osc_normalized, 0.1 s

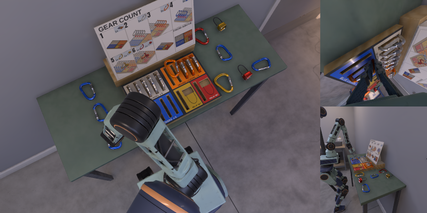R 380 -9 60, 36 -59 -72, 90 2 44, 8. Base. Camera 30 93 1143, 28 -15 -95, -47 -88 0

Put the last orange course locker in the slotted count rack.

[0.000, 0.000, 0.000, 0.000, 0.000, 0.000, 0.72, 0.000, 0.000, 0.000]
